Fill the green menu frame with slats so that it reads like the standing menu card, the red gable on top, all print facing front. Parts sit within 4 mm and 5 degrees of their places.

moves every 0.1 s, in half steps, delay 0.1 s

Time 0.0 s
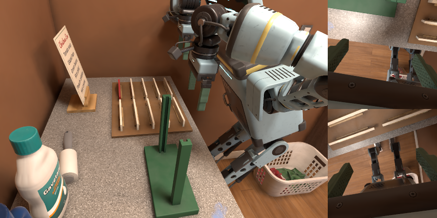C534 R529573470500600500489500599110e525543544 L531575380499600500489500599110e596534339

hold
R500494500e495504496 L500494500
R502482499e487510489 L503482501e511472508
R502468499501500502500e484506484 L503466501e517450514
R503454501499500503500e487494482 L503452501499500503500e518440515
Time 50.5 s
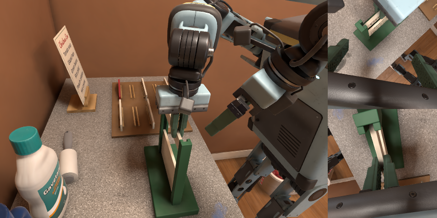C534 R517588345500600501402501480007e537527419 L537557332465588532568500573110e614506263

R503564501
R503534501
R503512501
hold
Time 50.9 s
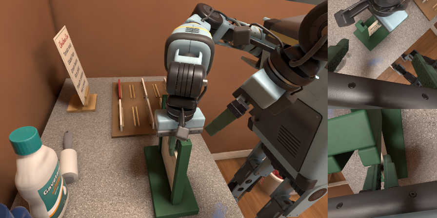C534 R517599345500600501402500480007e535531419 L537557332465588532568500573110e614506263

hold
hold
R503504501502500499523
hold
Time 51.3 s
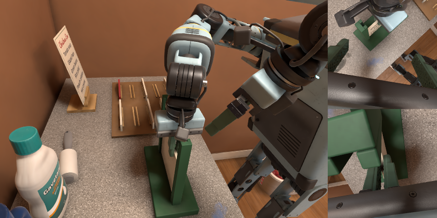C534 R517599345500600501402500480008e536532419 L537557332465588532568500573110e614506263

hold
hold
R499494498
R499476498
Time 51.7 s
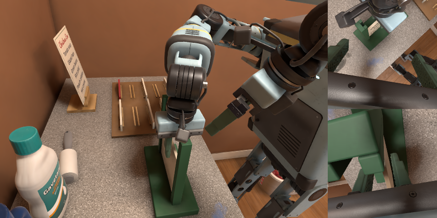C534 R517600345501600501402501480030e536532419 L537557332465588532568500573110e614506263

R501454502
R497428515
R494410531
R491408553
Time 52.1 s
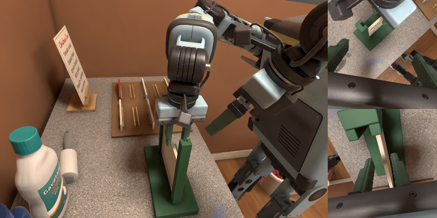C534 R517585348500600501402501480030e536524423 L537557332465588532568500573110e614506263

R487420571
R485430584
R483440592
R482462599
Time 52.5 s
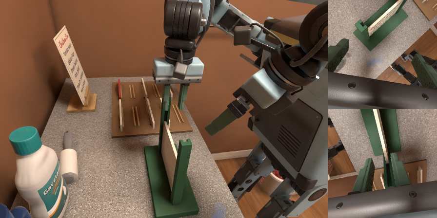C534 R513569366500600501402500480030e536515439 L537557332465588533568500573110e614506263

R484484606499500498500
R480506608
R479522606e504508592
R480538603e508512587
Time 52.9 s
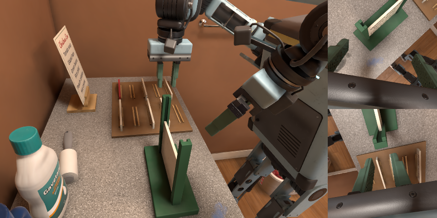C534 R508570389501600500402501480030e535515461 L537557332465588533568500573110e614506263

R481544600e510520588
R481552598
R481552598
R481552598
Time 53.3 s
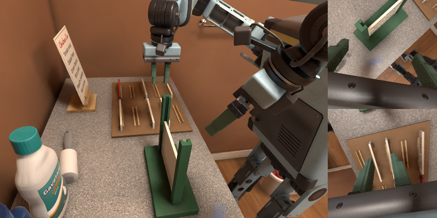C534 R503580410501600500402501480030e537521480 L537557332465588533568500573110e614506263

R481550598
R480550596
R479550597
R479550597
